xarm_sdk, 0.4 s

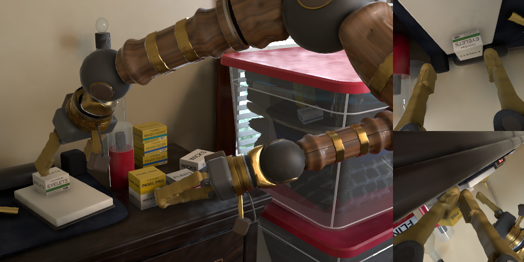R 585 317 24, 52 80 -31, -47 57 67, 0. L 685 443 89, 64 11 -76, -18 98 0, 74. Camera -32 659 368, 79 -53 -31, -55 -83 0
right.set_servo_cartesian([585.1, 316.9, 23.8, 115.0, 42.2, 164.2])
right.set_gripper_position(0)
left.set_servo_cartesian([685.3, 442.9, 89.4, -179.8, 40.2, -169.8])
left.set_gripper_position(632)

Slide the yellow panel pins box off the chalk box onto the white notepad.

right.set_servo_cartesian([584.5, 317.7, 23.8, 114.9, 42.2, 164.3])
right.set_gripper_position(12)
left.set_servo_cartesian([629.6, 358.8, 92.0, -179.6, 40.3, -177.0])
